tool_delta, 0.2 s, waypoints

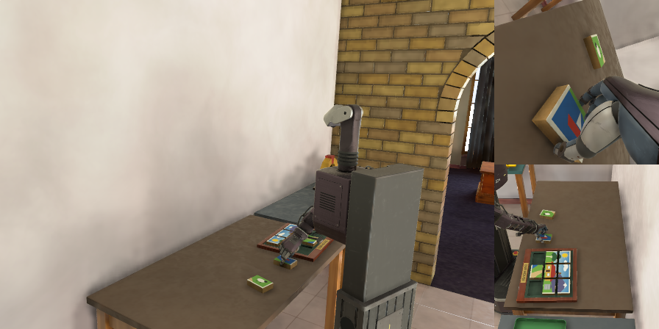R 186 747 1553, -32 92 23, -59 0 -81, 37, tips 13 5 104, 12 73 105, 5 36 62, -8 34 55, -18 32 50. Base. Camera 767, 1 21 98, 100 -3 0

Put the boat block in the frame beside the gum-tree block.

R499500500501500501485t501512500i501488500m500500497r500500497l501500498 B500500500
